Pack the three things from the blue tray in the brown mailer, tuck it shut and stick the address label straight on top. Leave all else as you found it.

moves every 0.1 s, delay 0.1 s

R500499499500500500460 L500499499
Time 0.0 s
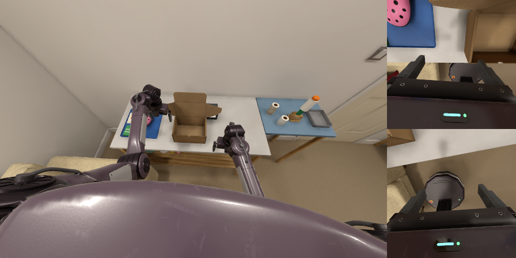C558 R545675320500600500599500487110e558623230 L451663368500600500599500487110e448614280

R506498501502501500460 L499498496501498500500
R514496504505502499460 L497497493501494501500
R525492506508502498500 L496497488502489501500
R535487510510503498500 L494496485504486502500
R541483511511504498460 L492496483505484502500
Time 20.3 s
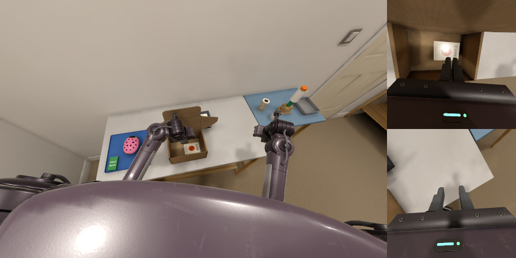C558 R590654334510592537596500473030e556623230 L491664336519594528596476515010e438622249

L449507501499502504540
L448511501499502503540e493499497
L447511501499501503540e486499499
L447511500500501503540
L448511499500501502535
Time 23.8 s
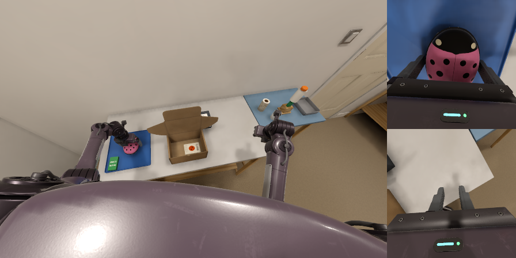C558 R590654334510592537596500473030e556623230 L397701341500600500600500504110e410610266

L501498499
hold
hold
hold
L501499499500500500493
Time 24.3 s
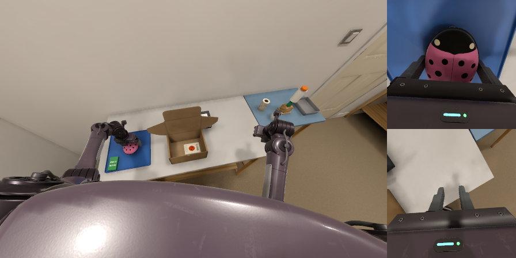C558 R590654334510592537596500473030e556623230 L397701341500600500600500504103e410610266

hold
hold
hold
L500499498500500500493
L500499498500500500504
hold
L501499499
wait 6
L502499499
hold
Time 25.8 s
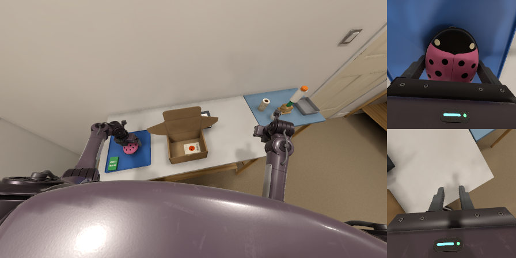C558 R590654334510592537596500473030e556623230 L397701341500600500600500504102e410610266

hold
hold
L501491499501500501500
L501483499503500502500
L502477498507500503500
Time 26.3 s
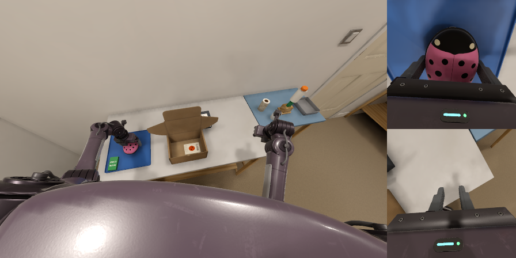C558 R590654334510592537596500473030e556623230 L398699341499600501600501504102e410610265

L507474494511501503500
L520474486513504501500
L534477478514507497500
L541480476515509496500
L543481476516509496500
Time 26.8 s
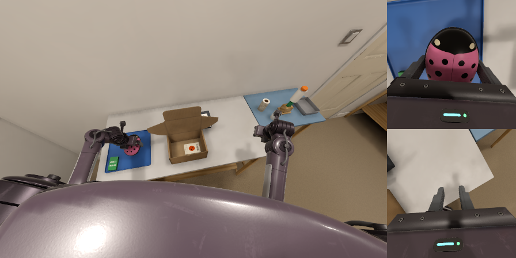C558 R590654334510592537596500473030e556623230 L408687334500597523600501497102e408613244

L544481478516508497500
L544479479516507498500
L544476481515506500500
L543474483514504502500
L543473487513503503500
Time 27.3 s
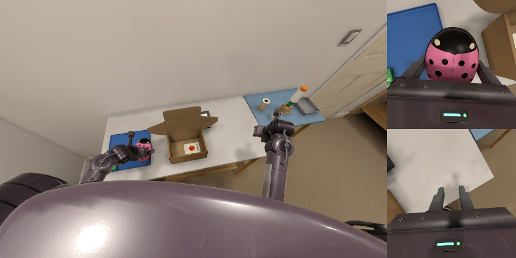C558 R590654335510592537596500473030e556623230 L431675323507587549599501484102e408606215

L543472491511502504500
L544474495507501505500
L545477498503501505500
L546480501499502504500
L547484503496503503500
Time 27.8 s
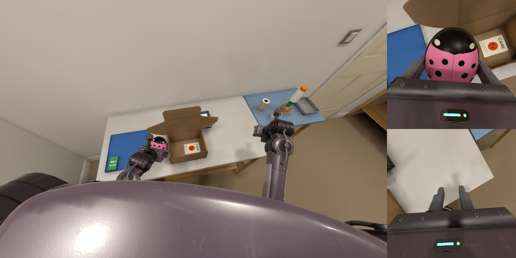C558 R590654335510592537596500473030e556623231 L456662320503580560597511481102e410603209

L549489506493505502500e509528553
L550494509490507501500
L549499514489508499500
L547504519488509498500
L541509524488509496500
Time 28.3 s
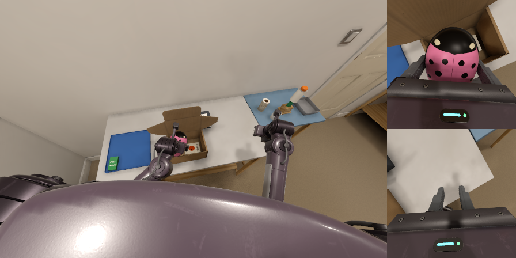C558 R590654335510592537596500473030e556623230 L482659326508589545594508467102e419617233

L534512525489509495500
L525513520492508496500
L515510515495505497500
L505505508498502498500
hold
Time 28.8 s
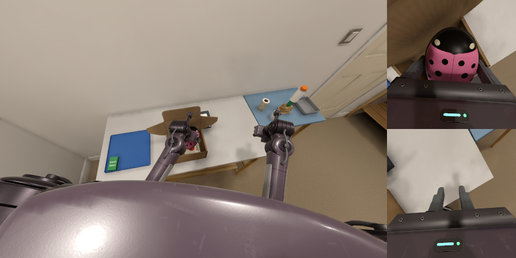C558 R589655334510592537596500473030e555623230 L497665337519594528589496454102e449623239

hold
hold
hold
hold
L499500500
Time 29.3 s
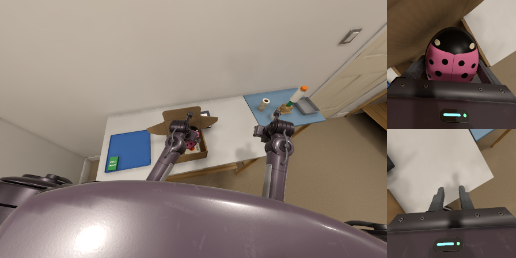C558 R590654334510592537596500473030e556623230 L497665337519594529589496454102e451623239

L497500500
hold
hold
hold
L499510498497501502500
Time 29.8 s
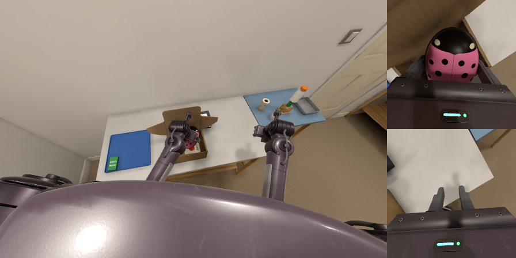C558 R590654334510592537596500473030e556623230 L496665337519594529589496454102e451623239

L499523498493501504500
L499535499490500506500
L499542499489500508500
L498546498488500508500
L498544497488500508500
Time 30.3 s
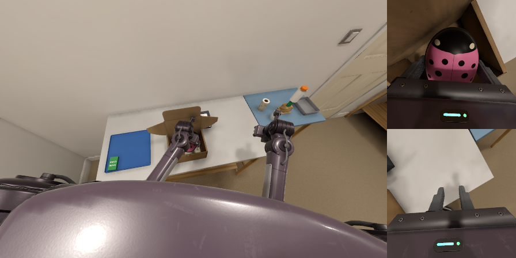C558 R590654334510592537596500473030e556623230 L496682337508599513589498454102e453623247

L499535497491500506500
L499525498494500504500
L499518498
L499512499499500501510
L499506498500500500500
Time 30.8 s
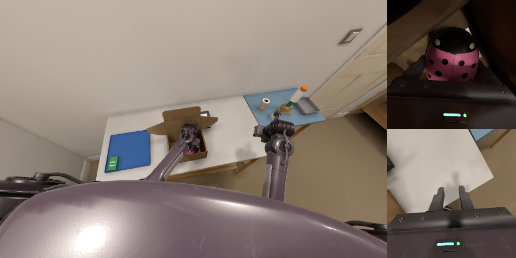C558 R590654334510592537596500473030e555623230 L495699336500600500589500454102e457621257

L500501499
hold
hold
hold
L499489500501500499500
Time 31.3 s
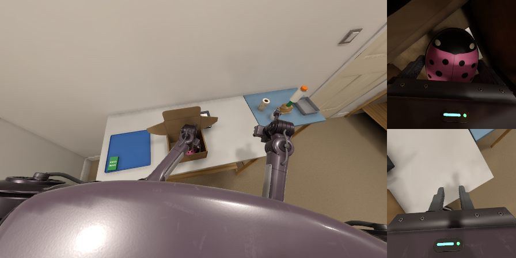C558 R590654334510592537596500473030e556623230 L496700336500600500589500454110e458621258

L499476500503500498500
L499463500507500495500
L500453500511500492500
L500447500514499491500
L498447500514500491490
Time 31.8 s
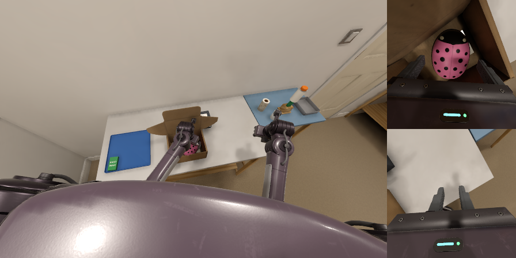C558 R590654334510592537596500473030e556623230 L496682337509599513589498454110e454622249

L490452498513501495500
L480460494511503500500
L465477489510505507500
L452492486509506512500
L446501484508507515500
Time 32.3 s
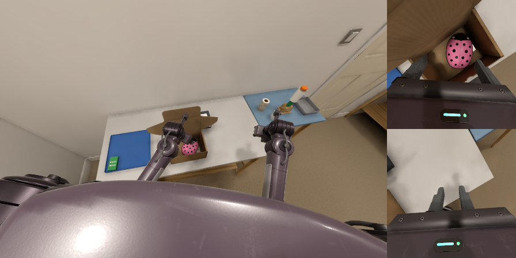C558 R590655334510592537596500473030e555623230 L485662334510594534586509449100e440623237

L446504484507507515500
L446505485507507515500e446479489
L447505486507508515500e449474490
L447507487507508515500e453471489
L446509489505509514500e462471487
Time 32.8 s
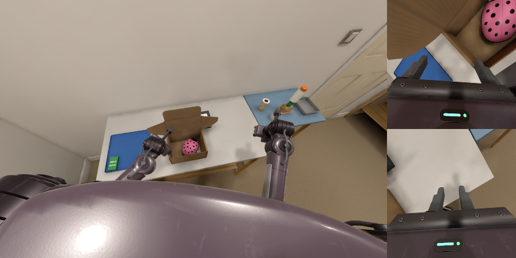C558 R590654335510592537596500473030e556623230 L456664326490588547571539441100e409612231

L447512490502510512500e476475479
L449515491499510511500e488481474
L451519490495511509500e499488474
L452521489492512507500
L452521487490511506500
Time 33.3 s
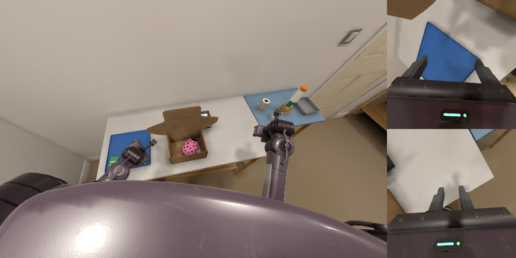C558 R590654335510592537596500473030e556623231 L427673321482586548548550428100e398600219

L452521487488511505500
L451519487487511504500
L450516488488510504500
L450513489489510505500
L449511490489509505500
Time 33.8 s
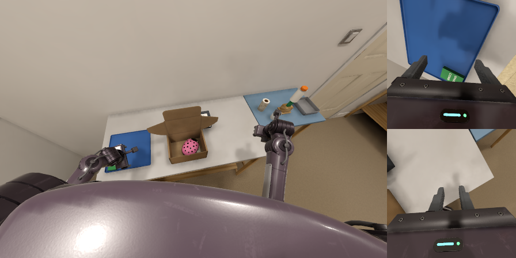C558 R590654335510592537596500473030e556623231 L400683315483593532528536411100e398598216

L450509491489509504500
L453507492490508504500
L463504494493506504500
L475502495495504503500
L488501497
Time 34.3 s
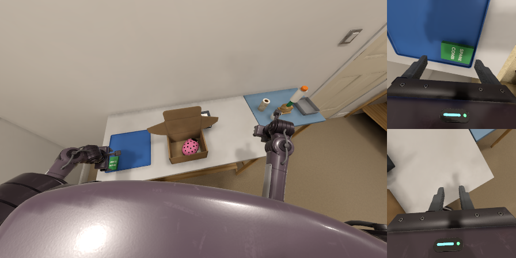C558 R590654335510592537596500473030e557623230 L376688311479596519512521403100e391595224

L497499499
hold
hold
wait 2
L502499498
hold
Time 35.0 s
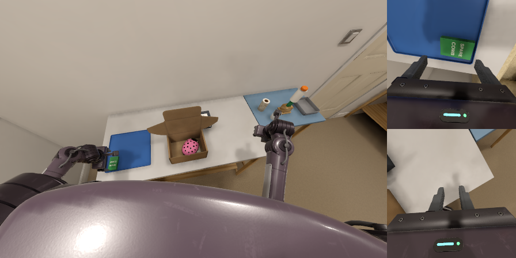C558 R590654335510592537596500473030e556623230 L374688311479596517511520403100e390594226

hold
L501499499
hold
hold
L501504499498501498500
L500509499495501495500
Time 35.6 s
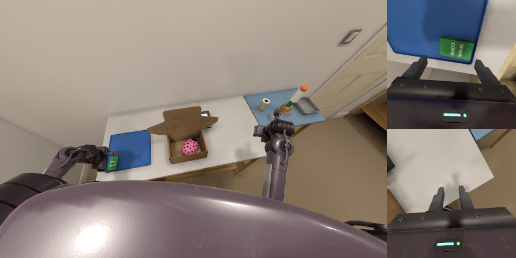C558 R590654335510592537596500473030e556623230 L374688311479596517511520403100e390594226

L500514500493500491500
L500518500491500489500
L501518499491500489500
L501515499493500491500
L501513499496500494500
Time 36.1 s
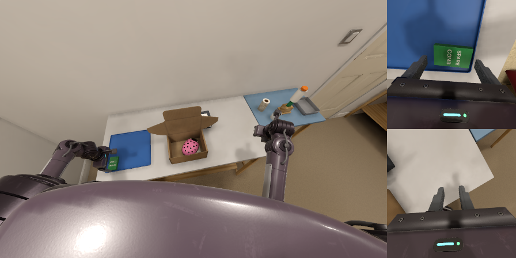C558 R590654335510592537596500473030e557623230 L374697311497600503513503401100e391598239

L501511499
L501506502499500500500
L500501507
L499499509
L499500508
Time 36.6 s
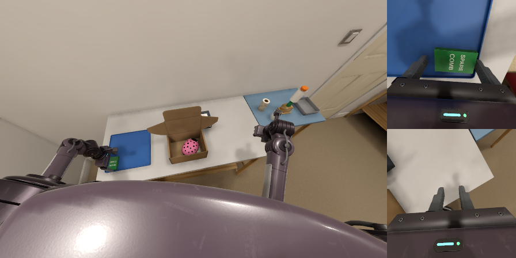C558 R590654335510592537596500473030e556623230 L374702313500600500512500401100e392600247

L500503505
L501505501
hold
hold
L501499498500500500497
hold
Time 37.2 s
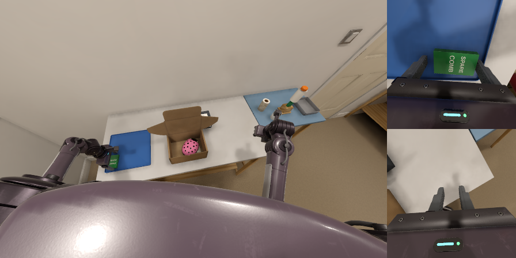C558 R590654334510592537596500473030e556623230 L374703315500600500512500401100e393601250

hold
hold
hold
L500499499501500500497
hold
L500499499500500500497
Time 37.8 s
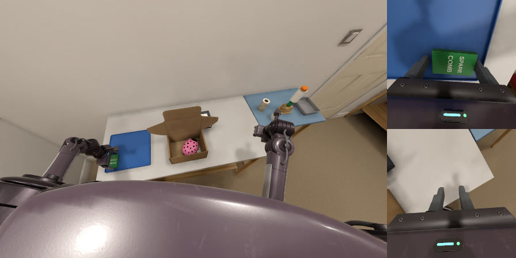C558 R590654334510592537596500473030e556623230 L374704315500600500512500401094e393601250

hold
L501499499500500500497
hold
L501498499500500500497
hold
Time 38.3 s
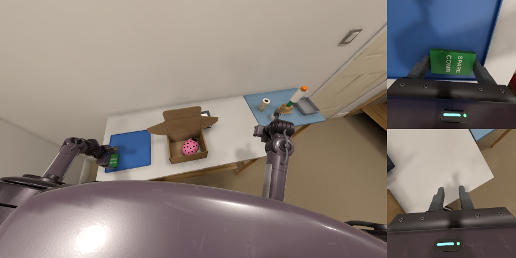C558 R590654334510592537596500473030e556623230 L373704315500600500512500401088e393601250

L501499499500500500497
L501499499
L501499499500500500497
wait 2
L501491499501500502497
L502482499503500503500
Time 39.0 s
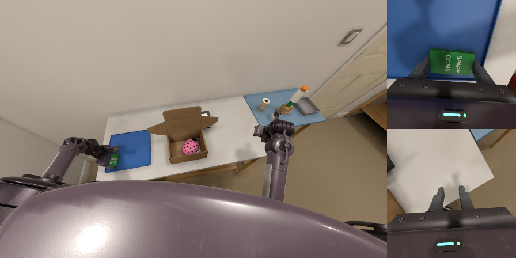C558 R590654334510592537596500473030e556623230 L374703315500600500513500401084e393601250

L508475500505500503500e496496477
L518473501507500502500e499498472
L535478505509499499500
L549484508509499495500
L555488510509499493500
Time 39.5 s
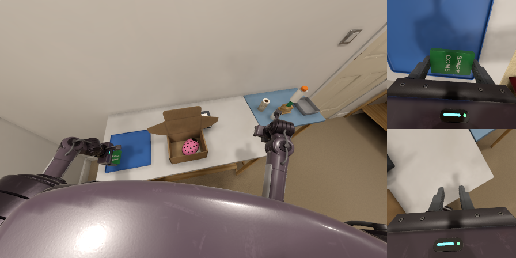C558 R590654335510592537596500473030e556623230 L385691317498599512513512402083e392600238

L555490510508499494500
L555490508507499495500
L555488507506499496500e517512490
L555485506505499497500e518512492
L553483506505499497500e516511496
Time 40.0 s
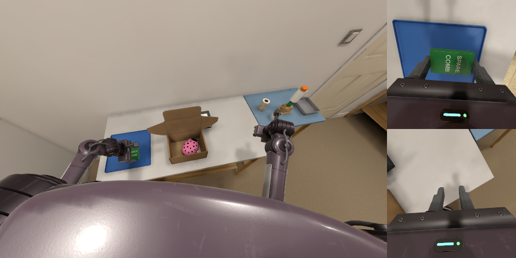C558 R590654335510592537596500473030e556623230 L415685322507596525517524404083e400605230

L552482506504499498500e515511500
L551480506503499498500
L551478507
L550478508501500499500
L550478509501500499500
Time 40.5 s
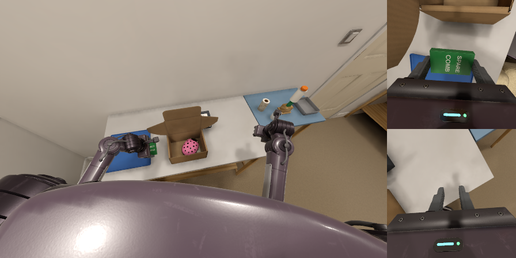C558 R590654335510592537596500473030e556623230 L443675326510595531520529406083e408611230

L550480508500500498500
L550485507500500498500
L548491507500500498500
L538499505500500498500
L525505503
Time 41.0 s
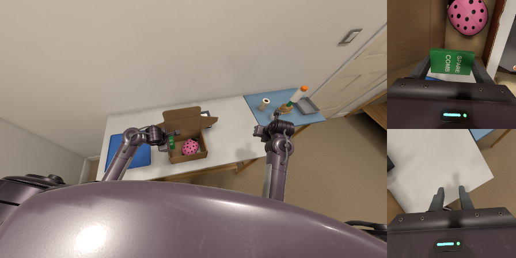C558 R590654334510592537596500473030e556623230 L469667331513594531521528406083e422619240

L511505500500500499500
L503501499
hold
hold
hold
hold
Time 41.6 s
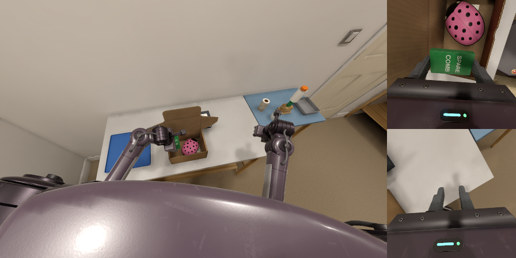C558 R590654334510592537596500473030e556623230 L474669331514594531521528406083e422619243

L499500500
L498500499
hold
hold
hold
L500510499497500501500
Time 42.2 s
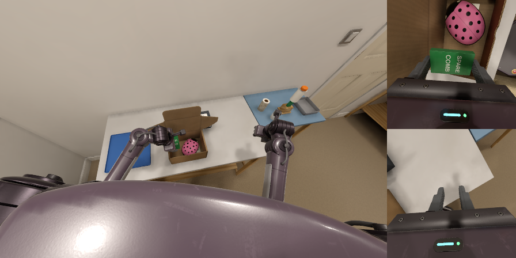C558 R590654334510592537596500473030e556623230 L473669331514594531521528406083e422619243

L500523499493500503500
L500535499490500505500
L500543499487500506500
L500546499486500506500
L501544498487500505500
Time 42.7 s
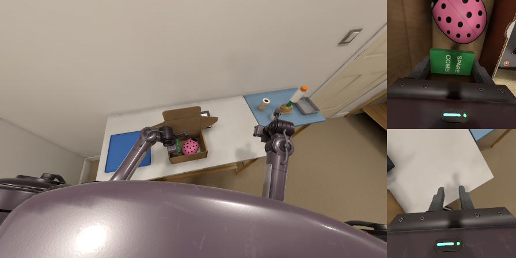C558 R590654334510592537596500473030e556623230 L473686331506599514520512403083e427620250

L499535498490500504500
L499526498493500503500
L500518498497500502500
L500513499500500501512
hold
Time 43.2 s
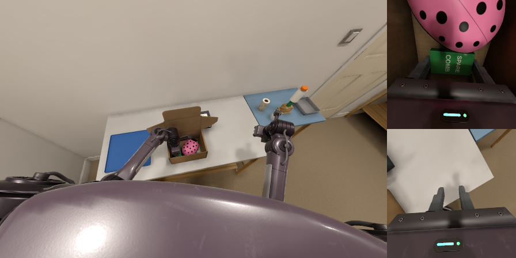C558 R590654334510592537596500473030e556623230 L473702331500600500519500402083e432620261

L499501500
hold
L500499499
hold
hold
hold
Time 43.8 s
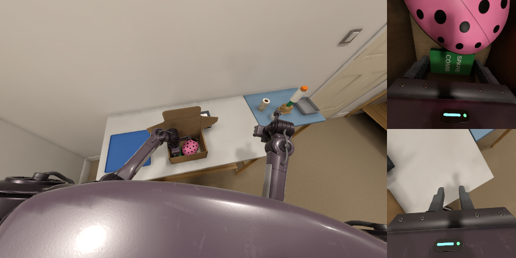C558 R590654334510592537596500473030e556623230 L473703331500600500519500402095e431620262

L500489499501500499500
L500476499503500498500
L500462499508500497500
L500453499513500495500
L499448499515500493500e485500469
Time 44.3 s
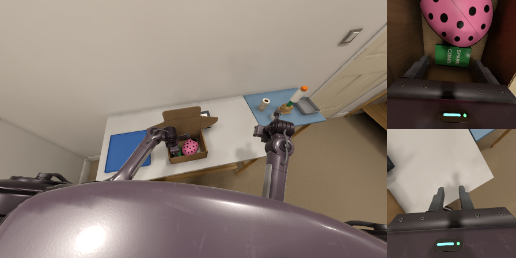C558 R590654334510592537596500473030e556623230 L473691331504600509519508402095e430620256

L500447499516500493460e484497470
L501457497515497495460e475493477
L505469495513493496460e467488485
L509480492509488498500e471488495
L511487491504485500500e485493503
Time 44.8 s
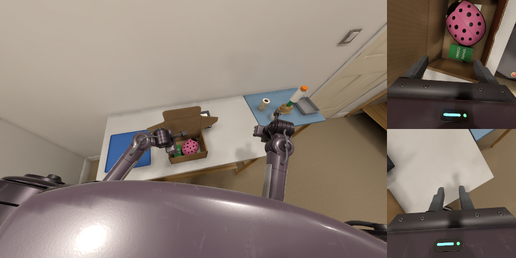C558 R590654335510592537596500473030e556623230 L475669330511593536528531409089e417617242

L503485493498485499460
L493481496493487497463
L485488499493492495500
L483498502495496495500
L488502502498498497500
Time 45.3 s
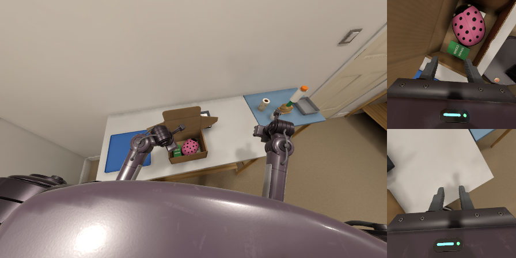C558 R590654335510592537596500473030e556623230 L472662328508595531549524416053e431621234

hold
hold
hold
hold
hold
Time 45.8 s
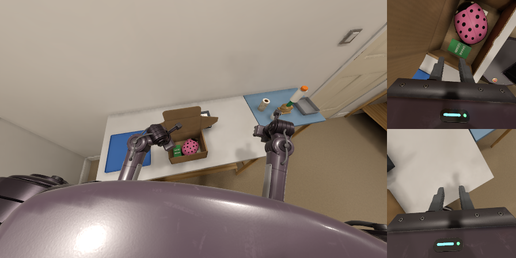C558 R590654334510592537596500473030e556623230 L470662329510595530550522416030e438622232

hold
B499500501
B493497510
B483492526
B471487543
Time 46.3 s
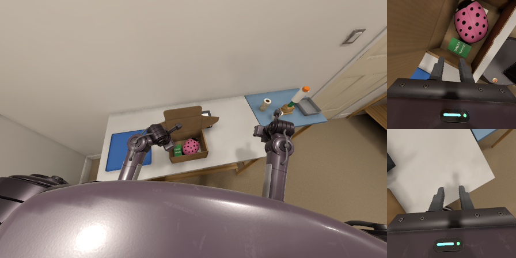C559 R590655334510593536596500473030e556623229 L471663328509595530550522416030e437621232

B462483556
B458481562
B458481562
B462483556
B470486545
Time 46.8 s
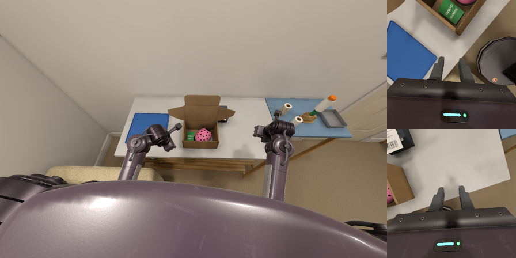C558 R590654335510592537596500473030e556623232 L471662329510595531550522416030e438622236

B482491529
hold
hold
hold
hold
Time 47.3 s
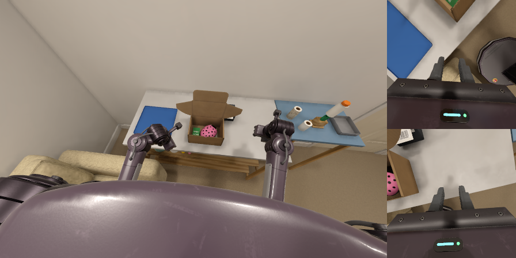C558 R590655335510592537596500473030e556623231 L470662329509595531550522416030e437622232

hold
hold
hold
hold
hold
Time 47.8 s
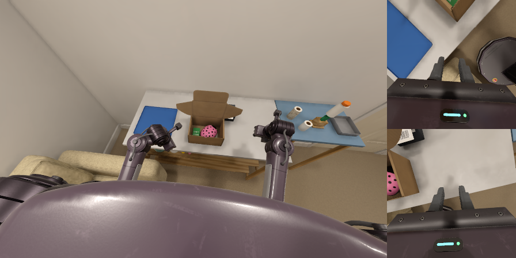C558 R590654335510592537596500473030e556623231 L470662329509595531550522416030e437621232

hold
hold
Le503499496
Le504499492
Le504499492
